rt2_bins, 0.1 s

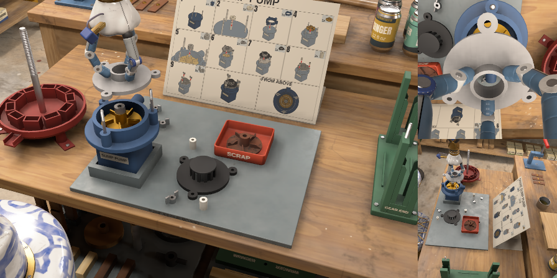R 487 -36 1052, 2 -1 -100, 52 85 0, 38, tips 0 -25 146, 25 14 146, -23 14 146. Base. Camera -247 -452 1530, 75 24 -62, 31 -95 1

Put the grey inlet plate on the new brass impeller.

0 125 129 124 128 128 128 214 128 128 128 128 128 128 128 128 128 128 128 128
